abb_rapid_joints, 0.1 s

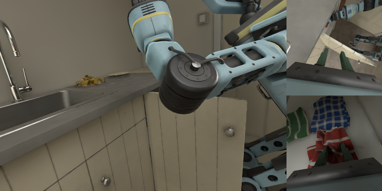R joints 72 8 -57 58 -2 -50 59, 681 -107 545, 69 -3 -72, -4 -100 0, 42. L joints 105 57 -33 112 109 -106 -21, 455 266 1019, 9 -46 -88, -98 -18 -1, 38. Torso joints 300. Base. Camera 188 819 1064, 52 -81 -26, -85 -51 -12
T_ROB_R: MoveAbsJ [71.7,8.5,-56.5,58.3,-1.6,-49.5,59.5], vmax, fine, tool0;
T_ROB_R: g_MoveTo 41.6;
T_ROB_L: MoveAbsJ [104.9,57.0,-32.6,112.1,108.9,-106.0,-21.3], vmax, fine, tool0;
T_ROB_L: g_MoveTo 38.4;
Set_torso [300.4];
Set_base [0.0,0.0,0.0];

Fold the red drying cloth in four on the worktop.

T_ROB_R: MoveAbsJ [71.7,8.1,-56.5,57.2,-2.0,-48.7,59.7], vmax, fine, tool0;
T_ROB_R: g_MoveTo 48.6;
T_ROB_L: MoveAbsJ [104.9,57.0,-32.7,112.0,108.9,-106.0,-21.3], vmax, fine, tool0;
